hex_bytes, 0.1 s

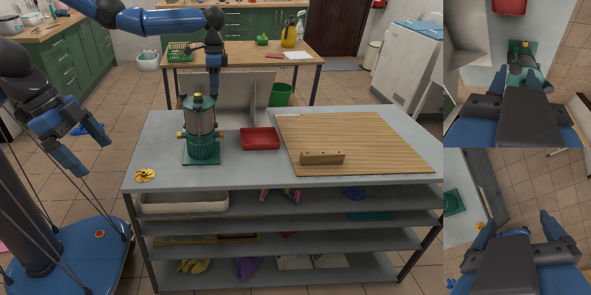R -281 355 457, 43 90 -5, -11 0 -99, 94. L -29 400 910, -1 100 0, -4 0 -100, 43. Base. Camera 682, -1 59 80, 100 1 0

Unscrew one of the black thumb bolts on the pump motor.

8008008008008008000008037FE84F8008008008A0800800800
